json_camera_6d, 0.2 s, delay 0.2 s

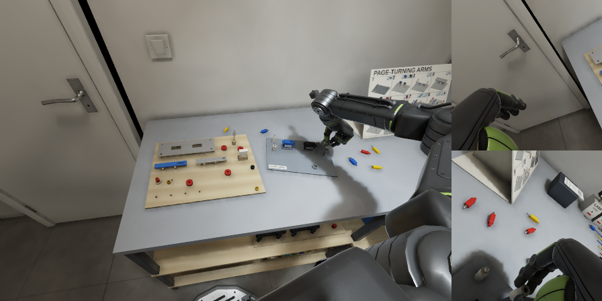R 416 -31 723, 1 70 72, 100 -8 6, 5, tips 15 37 124, 24 57 126, 6 57 126, -10 42 59, -21 41 54. L -390 40 243, 0 70 72, 39 66 -64, 96, tips 15 12 123, 21 -106 124, 4 -106 125, -13 -107 122, -28 -104 102. Base. Head -23 46. Camera 577, 0 -70 -72
{"right": {"position": [0.416, -0.031, 0.723], "rotation": [-0.098, -0.711, 0.696, 0.995, -0.077, 0.062], "gripper": 0.005, "thumb": [0.015, 0.037, 0.124], "index": [0.024, 0.057, 0.126], "middle": [0.006, 0.057, 0.126], "ring": [-0.010, 0.042, 0.059], "little": [-0.021, 0.041, 0.054]}, "left": {"position": [-0.390, 0.040, 0.243], "rotation": [0.920, -0.281, 0.273, 0.392, 0.658, -0.643], "gripper": 0.096, "thumb": [0.015, 0.012, 0.123], "index": [0.021, -0.106, 0.124], "middle": [0.004, -0.106, 0.125], "ring": [-0.013, -0.107, 0.122], "little": [-0.028, -0.104, 0.102]}, "base": [0.000, 0.000, 0.000], "head": [-0.400, 0.798]}

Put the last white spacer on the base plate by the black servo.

{"right": {"position": [0.414, -0.030, 0.722], "rotation": [-0.098, -0.701, 0.707, 0.992, -0.121, 0.018], "gripper": 0.000, "thumb": [0.016, 0.043, 0.123], "index": [0.023, 0.053, 0.124], "middle": [0.006, 0.055, 0.125], "ring": [-0.010, 0.042, 0.059], "little": [-0.021, 0.041, 0.054]}, "left": {"position": [-0.391, 0.040, 0.243], "rotation": [0.920, -0.283, 0.271, 0.392, 0.658, -0.643], "gripper": 0.096, "thumb": [0.015, 0.012, 0.123], "index": [0.021, -0.106, 0.124], "middle": [0.004, -0.106, 0.125], "ring": [-0.013, -0.107, 0.122], "little": [-0.028, -0.104, 0.102]}, "base": [0.000, 0.000, 0.000], "head": [-0.400, 0.798]}
